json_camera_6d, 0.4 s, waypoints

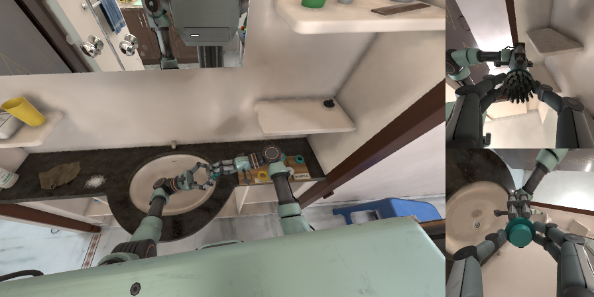R -29 97 648, -93 28 21, -31 -36 -88, 43, tips 0 -30 145, 12 29 146, -12 29 146. L -53 103 653, 92 -32 -23, -20 -88 43, 39, tips 0 28 145, 12 -28 146, -12 -28 146. Base. Camera 1604, 0 -58 -82
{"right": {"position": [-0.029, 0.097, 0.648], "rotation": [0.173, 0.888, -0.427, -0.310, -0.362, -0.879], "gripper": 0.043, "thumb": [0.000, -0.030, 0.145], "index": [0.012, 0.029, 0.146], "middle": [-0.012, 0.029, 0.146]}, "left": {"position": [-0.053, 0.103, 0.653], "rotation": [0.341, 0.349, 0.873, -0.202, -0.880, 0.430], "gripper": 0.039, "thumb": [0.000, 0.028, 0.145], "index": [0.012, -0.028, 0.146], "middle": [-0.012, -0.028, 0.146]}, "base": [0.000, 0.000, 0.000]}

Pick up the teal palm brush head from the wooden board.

{"right": {"position": [-0.029, 0.096, 0.648], "rotation": [0.173, 0.888, -0.427, -0.310, -0.362, -0.879], "gripper": 0.084, "thumb": [0.000, -0.059, 0.149], "index": [0.012, 0.055, 0.150], "middle": [-0.012, 0.054, 0.150]}, "left": {"position": [-0.053, 0.104, 0.653], "rotation": [0.340, 0.349, 0.873, -0.201, -0.880, 0.430], "gripper": 0.024, "thumb": [0.000, 0.004, 0.136], "index": [0.012, -0.009, 0.140], "middle": [-0.012, -0.008, 0.140]}, "base": [0.000, 0.000, 0.000]}
